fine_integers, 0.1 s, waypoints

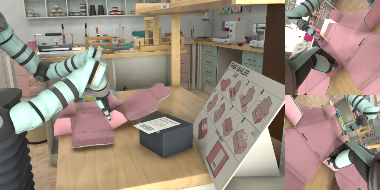R 495 -105 832, 29 0 -96, 0 100 0, 0, tips 13 32 104, 17 41 104, 4 43 105. L 495 112 832, 29 0 -96, 0 100 0, 0, tips 13 -34 104, 18 -43 105, 7 -44 104. Base. Camera 458 -1001 1142, 17 95 -26, 98 -18 -3
49460,-10497,83216,30,28482,-28,0,1254,3238,10366,1729,4144,10356,444,4274,10524,49538,11161,83205,-30,28492,-32,0,1284,-3406,10415,1782,-4299,10545,713,-4393,10434,0,0,0

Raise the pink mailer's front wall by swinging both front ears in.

47001,-10046,81716,13,26432,-37,0,1689,6192,8714,1630,2544,9455,414,3074,9823,46989,11121,81705,36,26421,10,0,1883,-6601,8517,1558,-2173,9293,413,-3294,9836,-58,-42,-1
